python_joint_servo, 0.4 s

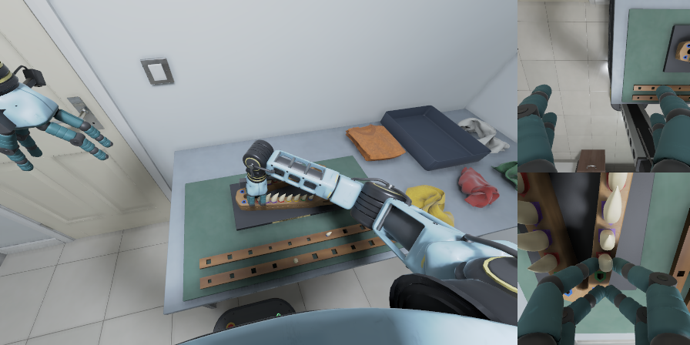R joints 45 22 -62 85 -129 90 52, 475 -74 105, 0 7 -100, -100 0 0, 10, tips 19 -11 131, 19 15 131, -19 7 130, -19 -5 130. L joints 107 60 -86 97 -79 108 -51, 469 302 430, 0 0 -100, 0 -100 0, 112, tips 19 66 131, 19 -66 131, -19 -66 131, -19 66 131. Torso joints 778. Base. Head -12 52. Camera 128 -14 711, 60 -13 -79, -21 -98 0
right.servo_j([0.789, 0.380, -1.077, 1.484, -2.253, 1.567, 0.902])
right.gripper.move(0.010)
right.move_thumb(0.019, -0.011, 0.131)
right.move_index(0.019, 0.015, 0.131)
right.move_middle(-0.019, 0.007, 0.130)
right.move_ring(-0.019, -0.005, 0.130)
left.servo_j([1.864, 1.050, -1.496, 1.694, -1.381, 1.876, -0.893])
left.gripper.move(0.112)
left.move_thumb(0.019, 0.066, 0.131)
left.move_index(0.019, -0.066, 0.131)
left.move_middle(-0.019, -0.066, 0.131)
left.move_ring(-0.019, 0.066, 0.131)
torso.move(0.778)
base.move(0.000, 0.000, 0.000)
head.move(-0.210, 0.907)

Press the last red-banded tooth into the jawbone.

right.servo_j([0.785, 0.374, -1.081, 1.470, -2.258, 1.557, 0.899])
right.gripper.move(0.000)
right.move_thumb(0.019, 0.004, 0.124)
right.move_index(0.019, -0.007, 0.120)
right.move_middle(-0.019, -0.013, 0.120)
right.move_ring(-0.019, 0.016, 0.119)
